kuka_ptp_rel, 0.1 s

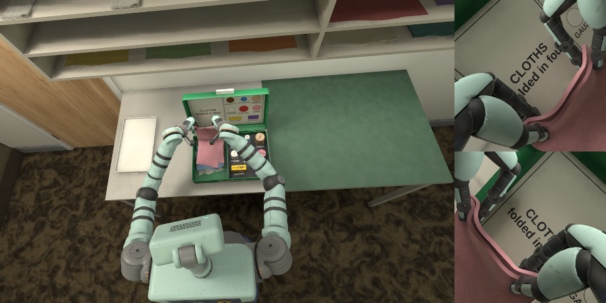R joints 72 24 -31 77 55 -76 50, 697 -27 163, 23 18 -96, 91 31 28, 1, tips 13 28 106, 18 41 105, 4 42 106. L joints 66 22 -19 80 55 -81 42, 697 67 162, 23 -19 -96, -91 31 -28, 0, tips 13 -30 106, 18 -42 105, 5 -42 106. Torso joints 183. Base. Camera 100 -140 1209, 40 5 -92, -4 -100 -7

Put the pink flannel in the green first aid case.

R: PTP_REL {A1 -0.98, A2 0.28, A3 0.05, A4 2.05, A5 -0.34, A6 -0.71, A7 1.11}
R: GRIP(0.0)
L: PTP_REL {A1 -0.98, A2 0.16, A3 -0.03, A4 1.98, A5 -0.02, A6 -0.99, A7 1.05}
